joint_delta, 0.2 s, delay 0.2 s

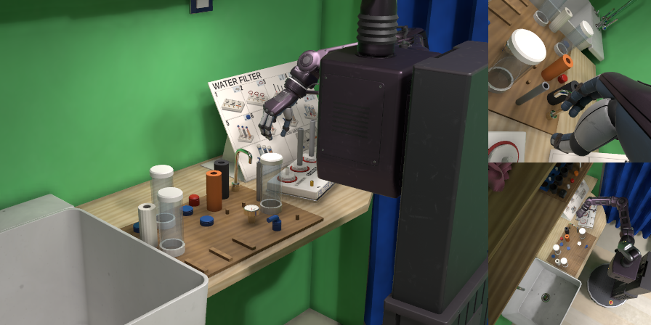R joints 90 75 -106 84 126 -51 -75, 484 -362 173, 13 -5 -99, 43 90 1, 30, tips 13 18 105, 20 60 105, 5 61 105, -8 34 55, -18 33 49. Torso joints 719. Base. Camera -425 1012 733, 55 -75 -36, -81 -59 0

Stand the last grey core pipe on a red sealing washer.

R468456522567478511440500t500500500i500500500m500500500r500500500l501500500
